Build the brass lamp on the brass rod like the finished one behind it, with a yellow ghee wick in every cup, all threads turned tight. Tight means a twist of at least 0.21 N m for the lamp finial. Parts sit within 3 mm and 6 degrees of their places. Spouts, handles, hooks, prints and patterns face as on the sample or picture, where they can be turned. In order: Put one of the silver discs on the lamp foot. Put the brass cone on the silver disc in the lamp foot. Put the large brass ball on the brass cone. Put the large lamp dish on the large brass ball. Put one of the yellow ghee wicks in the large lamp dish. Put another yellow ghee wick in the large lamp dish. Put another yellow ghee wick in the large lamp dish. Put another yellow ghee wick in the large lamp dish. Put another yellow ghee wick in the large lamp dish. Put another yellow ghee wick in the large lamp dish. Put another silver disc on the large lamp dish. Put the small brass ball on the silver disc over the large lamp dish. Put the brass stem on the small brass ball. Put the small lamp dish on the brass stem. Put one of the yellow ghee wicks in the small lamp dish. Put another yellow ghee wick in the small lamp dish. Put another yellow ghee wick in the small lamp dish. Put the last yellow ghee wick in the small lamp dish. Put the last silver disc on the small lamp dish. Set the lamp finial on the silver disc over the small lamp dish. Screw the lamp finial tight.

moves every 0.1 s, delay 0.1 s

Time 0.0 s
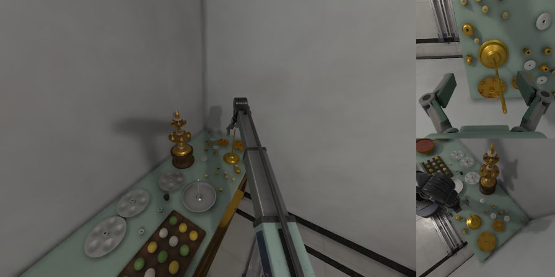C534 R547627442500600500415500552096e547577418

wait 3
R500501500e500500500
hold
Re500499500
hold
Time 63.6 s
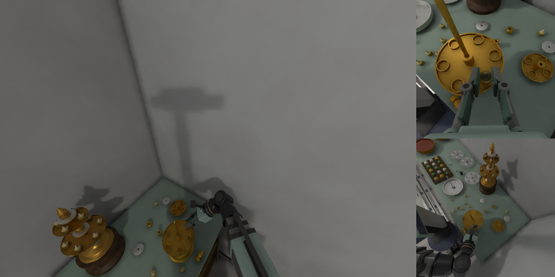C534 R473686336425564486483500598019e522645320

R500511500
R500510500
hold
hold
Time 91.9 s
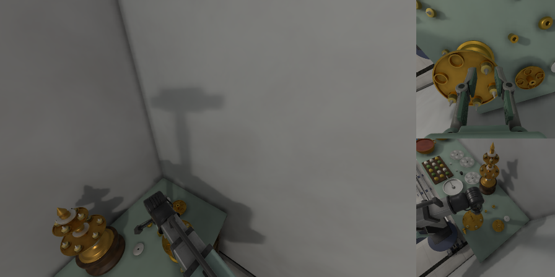C534 R446685326499600499442501581030e464629309

R471514453489489513500
R470522448488488514500
R474523446487487514500
R478523445486487514500
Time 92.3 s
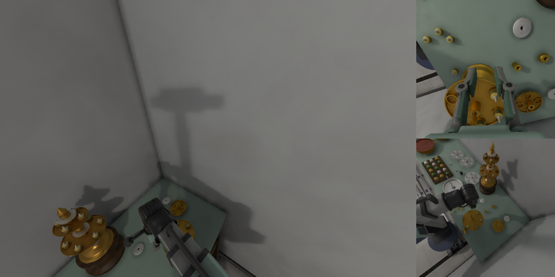C534 R437687311486598486432501574030e463631302

R483523444486487513500
R488524443485487513500
R492523442485487512500
R497523442484487512500
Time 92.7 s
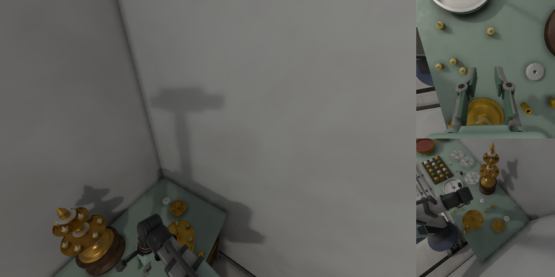C534 R430696289474590465420501560030e465644292

R502523441484487511500
R507523441483488510500
R511522442484488509500
R513521445484488508500
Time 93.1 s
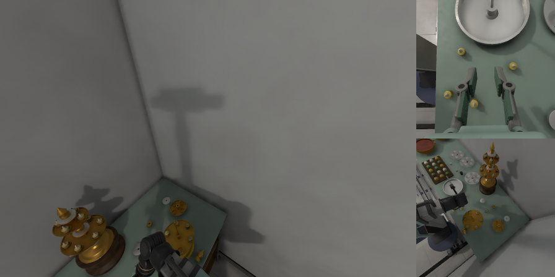C534 R431703271471579447413501549030e467653286

R513518453486490507500
R511514465490492505500
R508508478493495503500
R504504489
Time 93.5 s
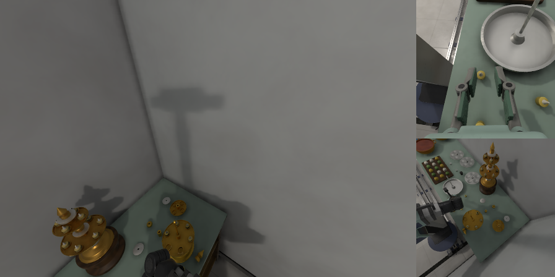C534 R435710254472566431407500537030e471664280

hold
hold
hold
R500507500
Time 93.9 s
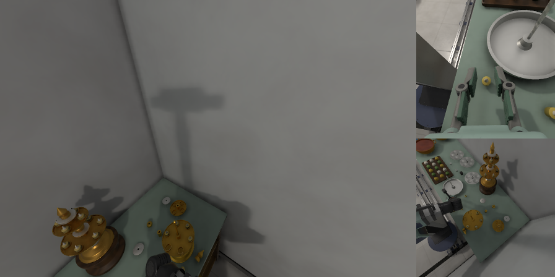C534 R436711251473564428406500535030e471666279

R500513500
R499520500
R500521500
R500520500
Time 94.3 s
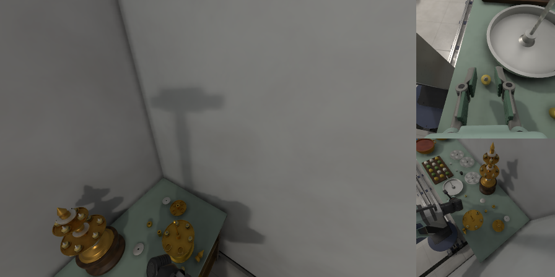C534 R436717251473564428406500535030e471671279

R500515500
R500510500
hold
hold
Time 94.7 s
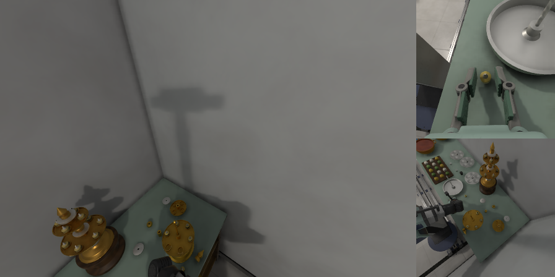C534 R436721251473564428406500535030e470674279

hold
R500500500500500500487
hold
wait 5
R500500500500500499496
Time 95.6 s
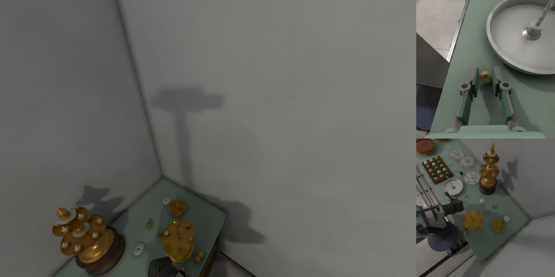C534 R436721251473564428406500535019e470674279

R500498500
R500491500
R500480501
R501465503
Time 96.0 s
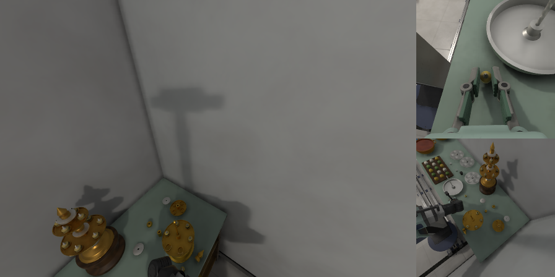C534 R436719251474564428406501535019e470671279

R502453506
R505445512500500501500
R508442519
R510440524
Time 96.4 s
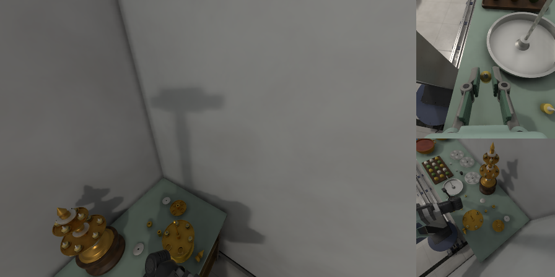C534 R437703254473564428406500535019e472657281

R511440527
R514444532499502500500
R518451537499504500500
R524466545499508500500
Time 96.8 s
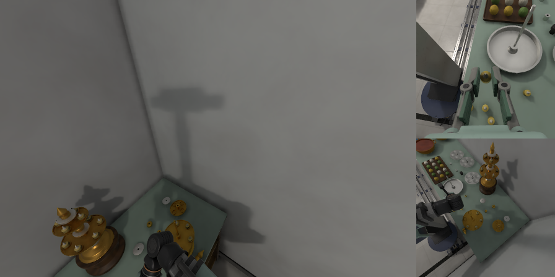C534 R441682264472564429407500537019e477641290

R528482552500512500500
R532498556500515500500
R533509557500517500500
R534515556500518499500
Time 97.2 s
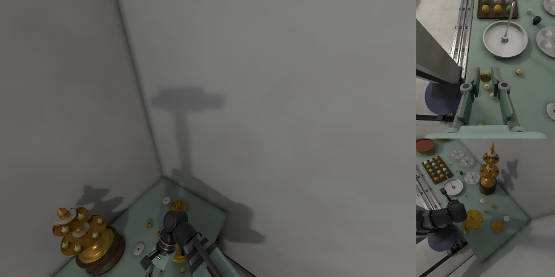C534 R451676282462564433413500550019e490638302

R534517556500518499500
R533517555501518499500
R530516551501516500500
R524512541501513500500
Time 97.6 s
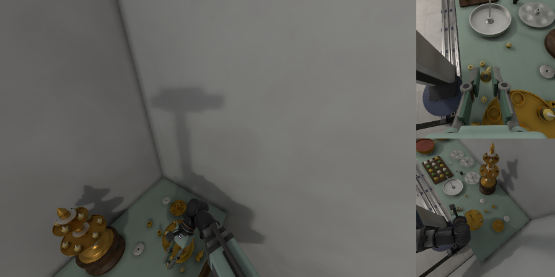C534 R461681299450564441424501565019e502642311

R517509529500509500500
R510506516500505499500
hold
hold
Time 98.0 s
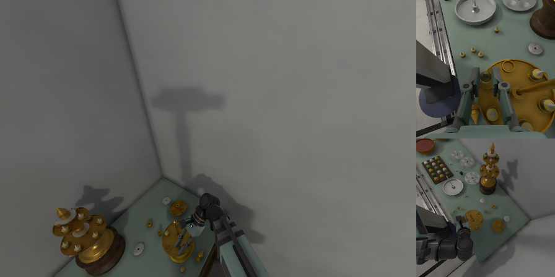C534 R468684311443564448433501574019e510644317

hold
hold
R499504501
R499509501
R499512502
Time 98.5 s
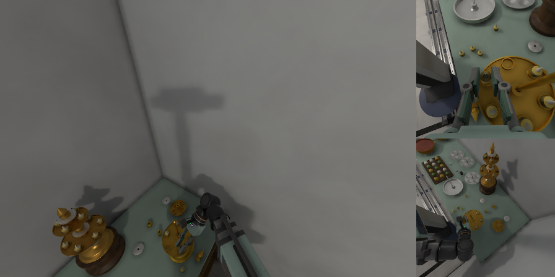C534 R468685311443564449433501575019e510645317

R499512501
R500511501
R500509500
R500506500
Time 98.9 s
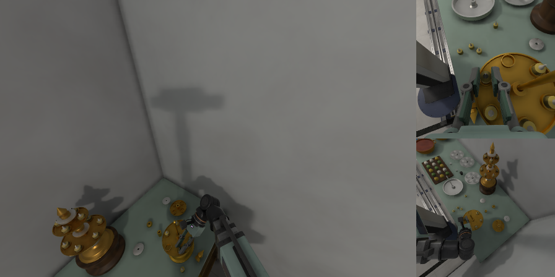C534 R468689312443564448433501575019e510649318

hold
hold
hold
R500500500500500500511
hold
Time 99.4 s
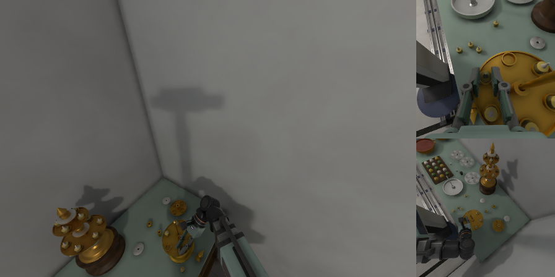C534 R468690312443564449433501575019e510649318

hold
hold
R500499500
R502492502
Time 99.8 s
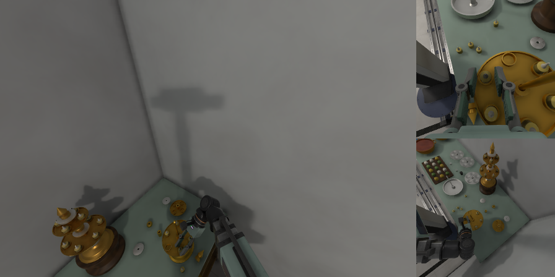C534 R468690312443564449433501575030e510649318

R504483503
R505470504501499499500
R503459501502497498500
R494455491504493496500
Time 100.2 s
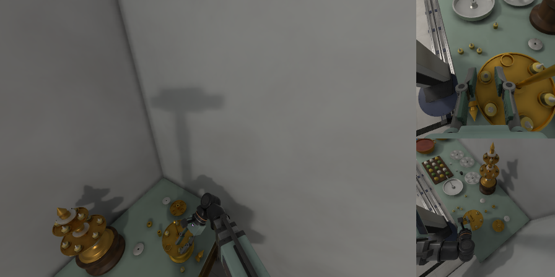C534 R469685312443565449433501574030e510645319

R484457479507488493500
R476461471509485492500
R474466469510483491500
R475472470510482492500
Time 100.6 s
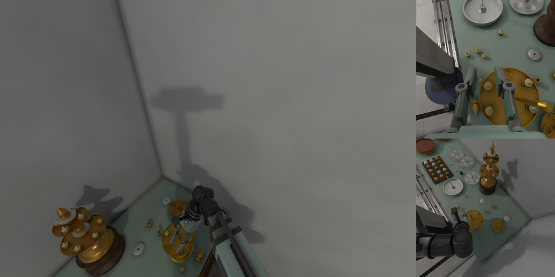C534 R464668306457574448423500564030e498625312

R476480472510482493500
R478489474509481495500
R480498476508481496500
R482510478508480497500
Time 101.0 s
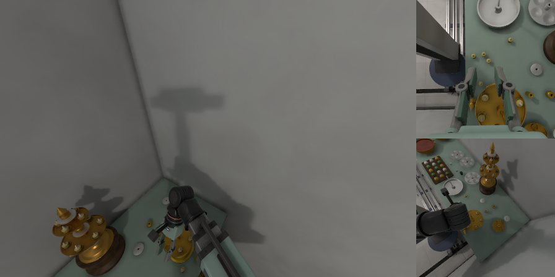C534 R456662296475583450411500545030e484617304

R483520481507480497500
R486532484506480498500
R488542487505480499500
R491552489504480499500
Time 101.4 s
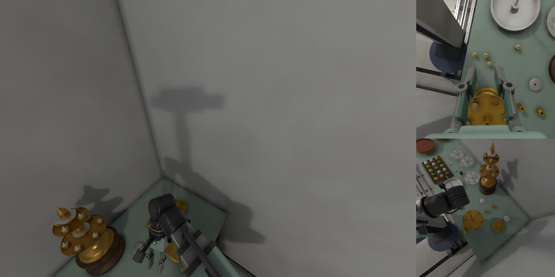C534 R450668290488587453403501525030e475621299

R493558491503480500500
R495561493503480500500
R496562495502481500500
R496559495502482500500
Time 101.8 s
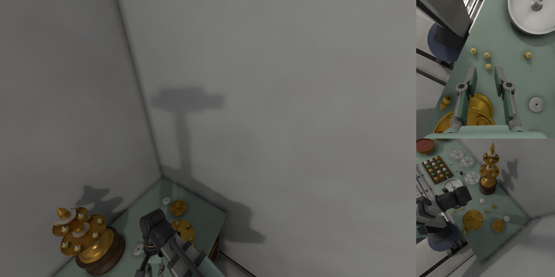C534 R447690286502590456400501497030e465640295

R496554496502484500500
R497542496502488501500
R498529497501491501500
R499515499
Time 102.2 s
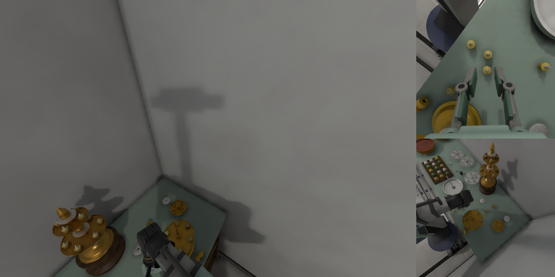C534 R446707284509590458402501481030e461651293

hold
R500501500
hold
hold
hold
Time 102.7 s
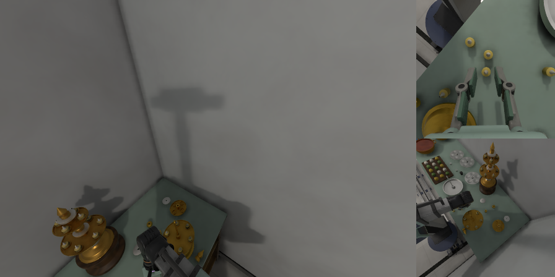C534 R446711284510590459403500476030e460654293

R499507501
R499514501
R499520501
R500521500
R500519500
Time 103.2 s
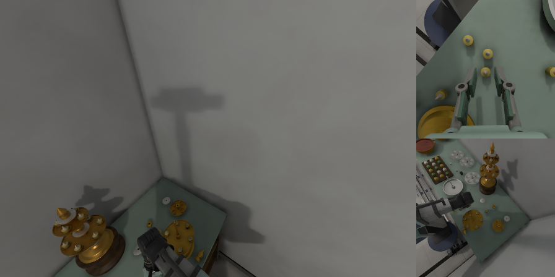C534 R446715284510590458403500477030e459658293

R500515500
R500509500
R500504500
hold
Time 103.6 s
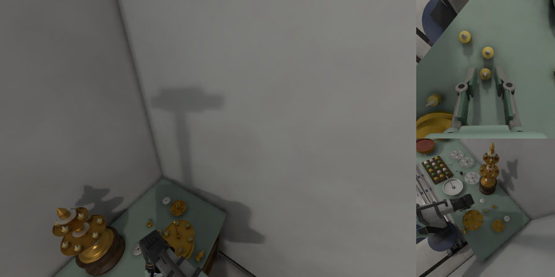C534 R446721284510590458403500477030e459662293

hold
hold
R500500500500500500487
hold
hold
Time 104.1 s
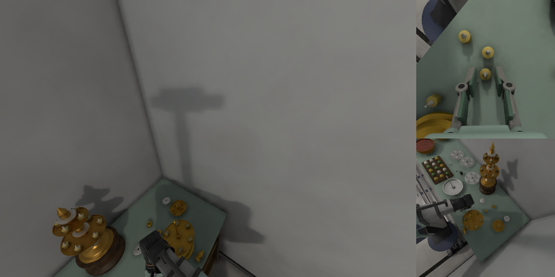C534 R446721284510590459403500477022e459663293

hold
R500500500500500500496
hold
R500495500
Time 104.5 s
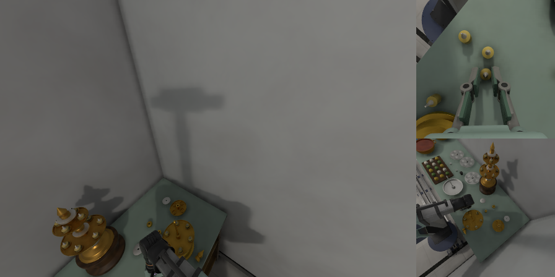C534 R446721284510590458403500477019e459663293

R500486500
R501474501501497500500
R501464503501493500500
R501462506501487500500
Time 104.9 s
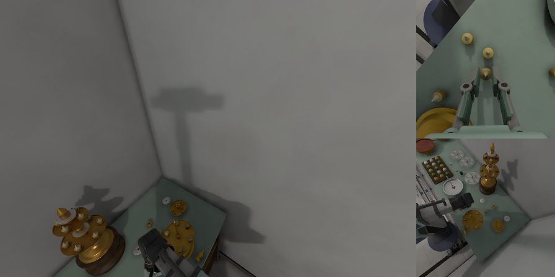C534 R446715284511591459403500475019e459659293

R502467509501482500500
R502475510501479500500
R502480511501477500500
R502483511501477500500
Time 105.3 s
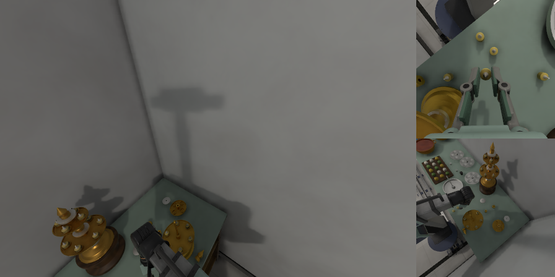C534 R447704287519591464411500455019e456649293

R502484512501476500500
R503484512501476501500
R503484511501476501500
R502484511501477501500
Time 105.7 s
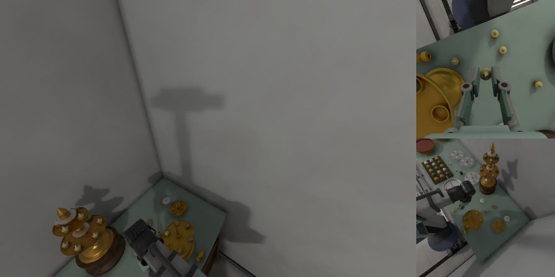C534 R447697292528592473430500428019e452642293

R502484511501477500500
R502484512501476500500
R502484512501476501500
R502484512500476501500
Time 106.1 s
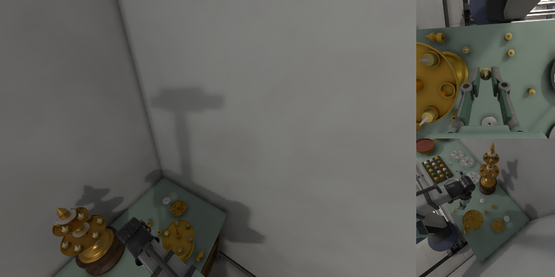C534 R448692296534592482451501413019e450639292

R502484511500477501500
R502484512500477501500
R503486514500477500500
R505490519500477499500
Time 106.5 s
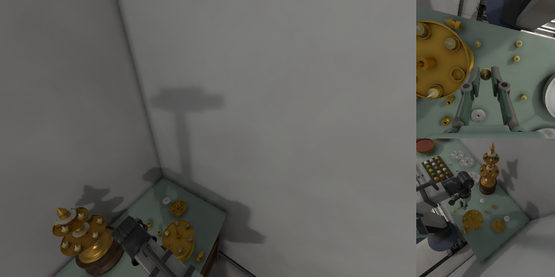C534 R449686300536593492477500403019e449634291

R506494525500477497500
R507498528500479496500
R507500527501481495500
R506501521501486496500
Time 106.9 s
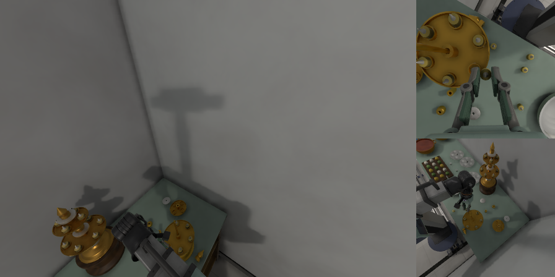C534 R451684310540591503507500400019e449632294

R503500512
hold
hold
hold
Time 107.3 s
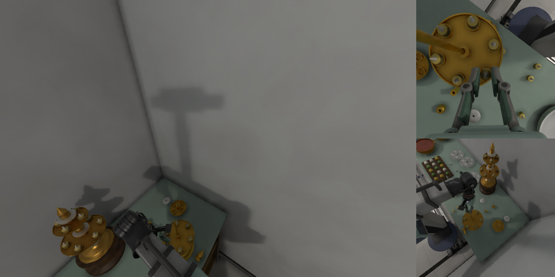C534 R452684313542591506514501401019e448633295

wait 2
R500505500
R500509500
R500512501
R499512501
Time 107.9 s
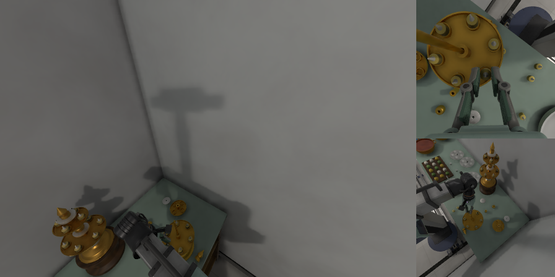C534 R452686313542590506514501401019e448634295

R500511500
R500509500
R500506500
hold
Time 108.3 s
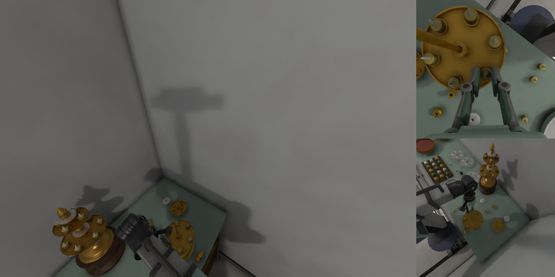C534 R452690313542591506514501401019e448637295

R500501500
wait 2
R500501500500500500540
R500501500500500500540
R500500500500500500540
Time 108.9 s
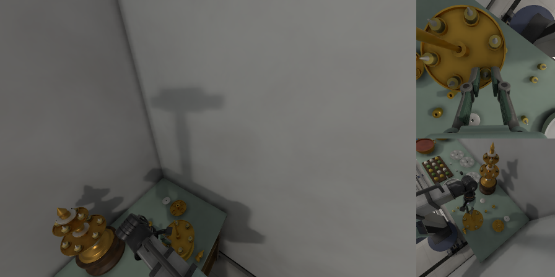C534 R452690313542590506514501401022e448638295

R500500500500500500540
R500500500500500500522
hold
R499495500
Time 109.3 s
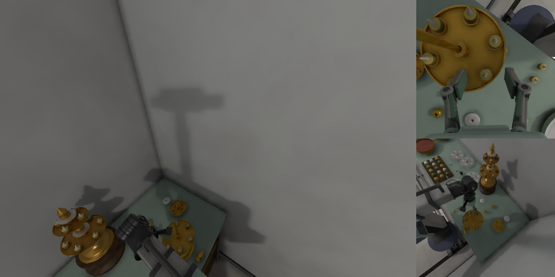C534 R452690313542590506514501401063e448638295

R498486500
R494475501500502501500
R490467502500505502500
R485470505500510505500
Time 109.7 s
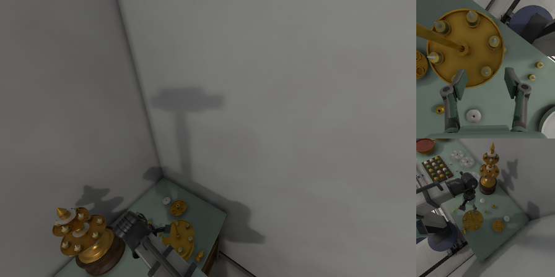C534 R450685313542591506512501401063e448634295

R482479509500516507500
R481489512500519508500
R480494513500521509500
R480496514501522509500
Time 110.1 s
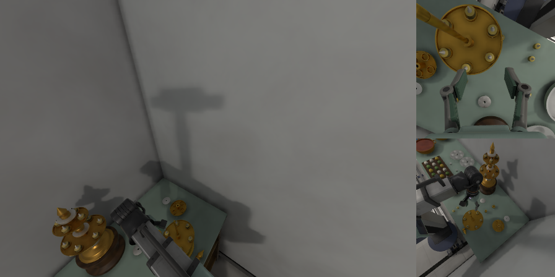C534 R444678316534594499494501400063e445626301

R480496514502522509500
R481497514502522509500
R482497514503522508500
R482497514503522508500
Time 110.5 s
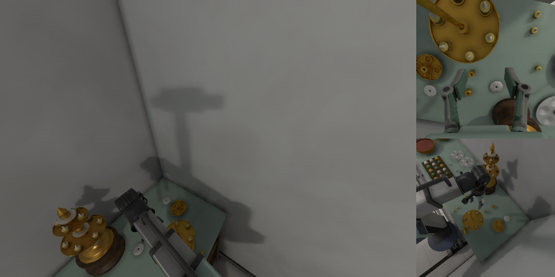C534 R437676321523597493467501406063e444623309

R483497515504522507500
R484497516504522507500
R484498516504523506500
R484498516504523505500
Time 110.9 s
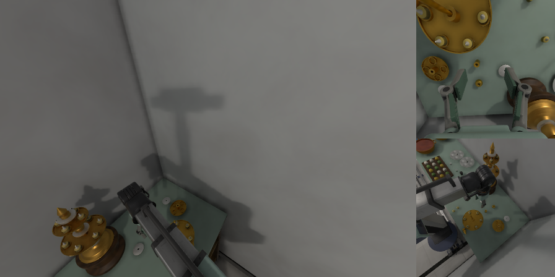C534 R431675326512599492443501418063e443621314

R485498516504523504500
R486498517504523504500
R488498517504523504500
R488498517504523503500
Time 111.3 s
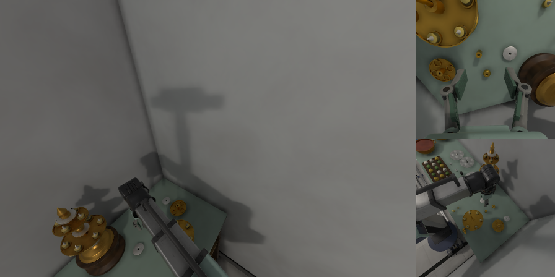C534 R425674333504600495420501441063e441620319

R489498517504523502500
R490498518503523501500
R491499519503523501500
R492499519502523501500
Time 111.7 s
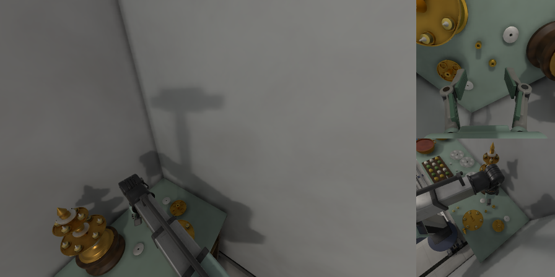C534 R421674339501600498406501466063e439619323

R492500518502524501500
R493500518501524500500
R494500519501524500500
R495500519500523500500
